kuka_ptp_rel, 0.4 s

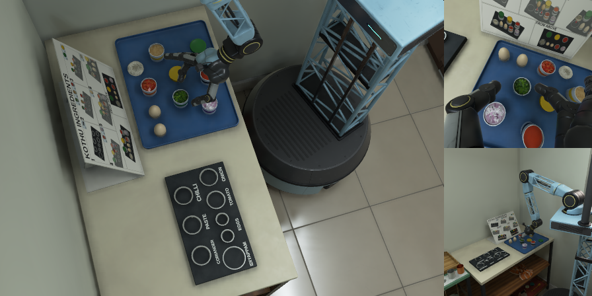R joints 17 70 -1 132 -4 -63 79, 567 -152 119, 64 -15 -76, -9 -99 11, 68, tips 0 -47 176, 30 125 156, 0 45 178, -30 125 156. Torso joints 825. Camera 1029 518 1702, -25 -26 -93, -81 59 6

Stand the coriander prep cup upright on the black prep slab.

PTP_REL {A1 0.32, A2 0.62, A3 -0.12, A4 0.23, A5 2.00, A6 -4.15, A7 4.73}
GRIP(68.2)
